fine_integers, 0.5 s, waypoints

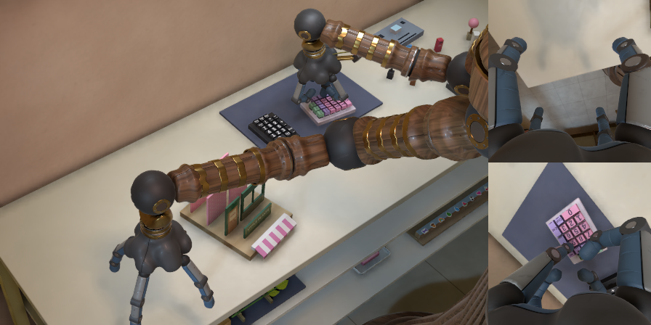R 548 -473 66, -14 -26 -96, 44 85 -29, 16, tips 0 -1 179, 34 0 132, 0 34 132, -34 0 132. L 633 357 156, 0 0 -100, 0 -100 0, 195, tips 0 110 179, 110 0 179, 0 -110 179, -110 0 179. Base. Camera 151 1156 1469, 25 -65 -72, -92 -39 3
54775,-47298,6647,-7192,-29482,4385,1606,0,-128,17933,3415,14,13195,14,3438,13223,-3431,-20,13201,63265,35701,15595,-31389,10,65,19540,0,10971,17885,10978,0,17881,-1,-10981,17880,-10984,0,17878,0,0,0

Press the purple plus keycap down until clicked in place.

55149,-48625,4245,-7212,-29505,4352,1535,0,-86,17860,3420,-4,13235,13,3443,13213,-3403,-25,13163,62966,35830,15735,-31395,4,48,19540,0,10970,17885,10978,0,17881,-1,-10981,17880,-10984,-1,17878,0,0,0
